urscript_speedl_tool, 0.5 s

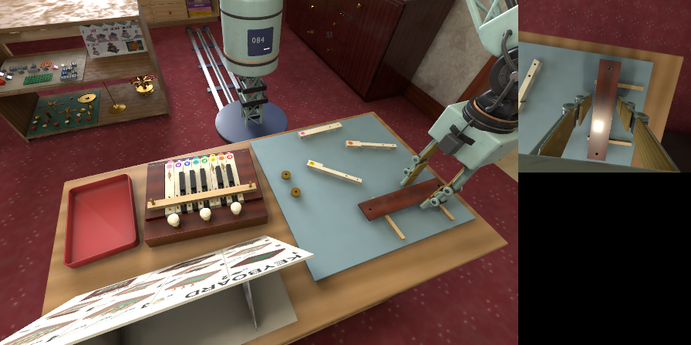R 444 528 370, 0 100 0, 34 0 -94, 64. Camera 1332, 2 78 62, 100 -2 0

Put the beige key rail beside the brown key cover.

speedl(in_tool([-0.007, 0.000, -0.082, 0.00, 0.00, 0.00]), a=5)
rq_move(162)
